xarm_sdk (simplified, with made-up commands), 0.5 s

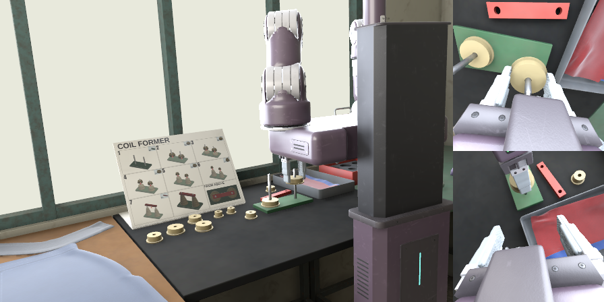R 338 -165 148, 6 68 -73, 99 -11 -2, 93. L 347 -21 93, 1 -1 -100, 8 -100 1, 57. Base. Camera -832 747 460, 90 -39 -18, -41 -91 -7
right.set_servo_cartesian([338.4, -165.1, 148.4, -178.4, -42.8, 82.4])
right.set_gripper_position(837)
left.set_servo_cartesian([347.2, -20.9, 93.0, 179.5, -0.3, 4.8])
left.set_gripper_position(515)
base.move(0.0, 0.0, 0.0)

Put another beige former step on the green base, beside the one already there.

right.set_servo_cartesian([338.3, -164.9, 148.5, -178.4, -42.7, 82.4])
left.set_servo_cartesian([347.0, -21.1, 80.2, 179.5, -0.4, 4.8])
left.set_gripper_position(422)
